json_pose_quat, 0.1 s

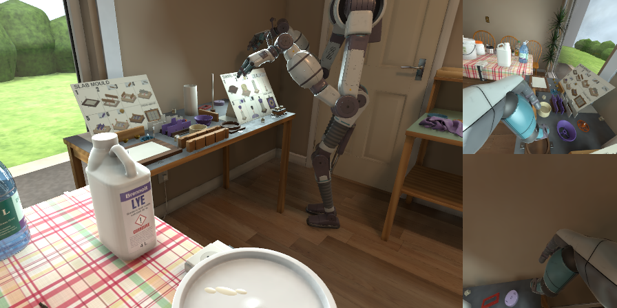R 597 -308 1132, 49 47 -73, 70 -72 1, 25, tips 22 26 153, 22 89 155, 9 54 93. L 544 367 1057, 63 -21 -74, -32 -95 -1, 24, tips 21 -27 153, 22 -89 155, 8 -54 93. Base. Camera 273 1952 1304, 18 -90 -40, -98 -21 1
{"right": {"position": [0.597, -0.308, 1.132], "rotation": [0.134, -0.862, -0.350, -0.341], "gripper": 0.025, "thumb": [0.022, 0.026, 0.153], "index": [0.022, 0.089, 0.155], "middle": [0.009, 0.054, 0.093]}, "left": {"position": [0.544, 0.367, 1.057], "rotation": [0.055, 0.921, -0.153, 0.353], "gripper": 0.024, "thumb": [0.021, -0.027, 0.153], "index": [0.022, -0.089, 0.155], "middle": [0.008, -0.054, 0.093]}, "base": [0.000, 0.000, 0.000]}

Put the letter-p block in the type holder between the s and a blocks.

{"right": {"position": [0.598, -0.307, 1.132]}, "left": {"gripper": 0.025}, "base": [-0.001, -0.010, 0.003]}
